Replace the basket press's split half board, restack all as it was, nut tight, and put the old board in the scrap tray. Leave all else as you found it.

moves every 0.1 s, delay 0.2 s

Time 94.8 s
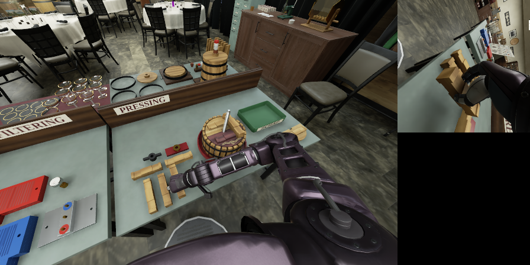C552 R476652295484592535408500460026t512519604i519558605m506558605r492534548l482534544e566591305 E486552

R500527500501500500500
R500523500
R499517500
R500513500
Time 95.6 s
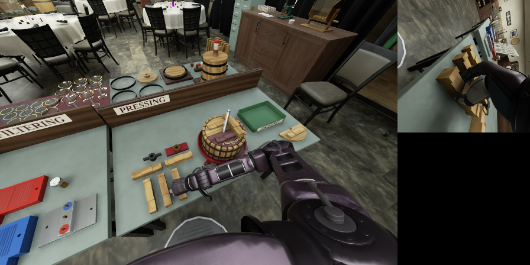C552 R477664295484592536409500460026t512519604i519558605m506558605r492534548l482534544e564597301 E486552

R499500500499501499500t502519495i499491498m499491497r500501500l500501499
Rt501506499i500497499m500497499l500500499
R499500500499500499500t500499500i500501500m500501500r500499500l500500501
Rt500497500i500503500m500503500r500499500l500499501
Rt500495500i500505500m500505500
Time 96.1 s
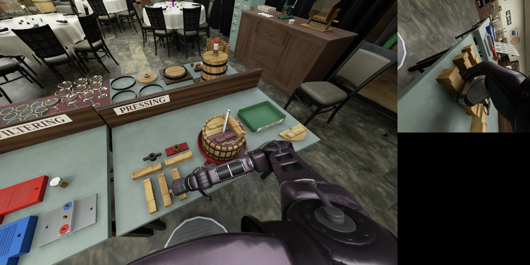C552 R477664295485592535408500460027t512518604i519558605m505558605r492535548l482535543e564597302 E486552

Rt500490500i500512500m500512500r500500503l501499502
Rt500492500i500509500m500509500r500499503l501498503
Rt500496500r500500506l501499504
hold
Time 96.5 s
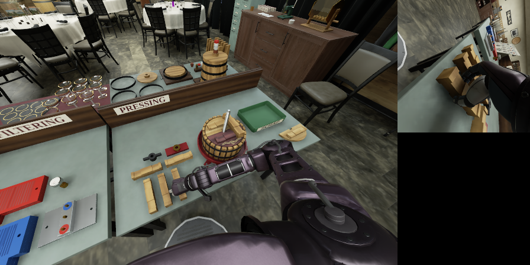C552 R477664295485593535408500460043t512511605i520566605m505567605r492534549l482534545e564596302 E486552

R499495499t501497500i500504500m500504500l500500502
R499484499501500501500r500500502l500500502
R501471501
R506462504
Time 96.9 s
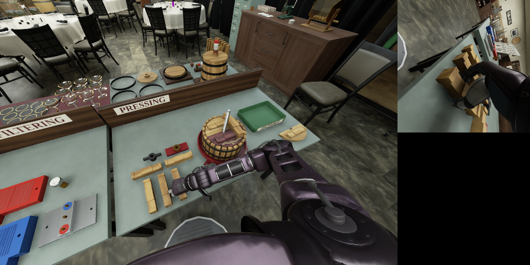C552 R477664295485593535408500460049t512508605i520570605m505570605r492534554l482533548e564596302 E486552

R513458510501500500500t500499500l500500501
R523457516
R531459522501500500500
R535461526
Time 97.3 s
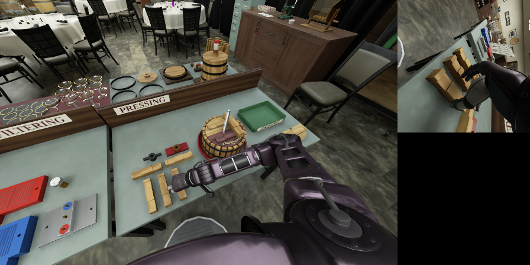C552 R480649298484592536408500460055t513505605i520573605m505573605r492534555l482533550e571586306 E486552

R536465529501500501500
R538467531502500501500
R539469532e530448488
R539472533501500500500e525452486
